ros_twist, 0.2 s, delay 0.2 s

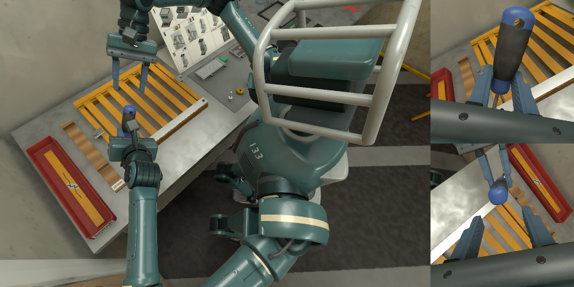R 464 -83 302, 17 54 -82, 85 34 40, 54. L 477 3 203, 54 -72 -44, -82 -32 -47, 26. Base. Camera 213 295 743, 1 -47 -88, -99 -11 4

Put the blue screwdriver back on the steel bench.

right_twist: {linear: {x: -0.049, y: -0.152, z: 0.005}, angular: {x: 0.00, y: 0.00, z: 0.00}}
right_gripper: {position: 0.054}
left_twist: {linear: {x: -0.114, y: -0.007, z: -0.127}, angular: {x: 1.05, y: 0.32, z: -0.72}}
left_gripper: {position: 0.001}
cmd_vel: {linear: {x: 0.000, y: 0.000}, angular: {z: 0.00}}
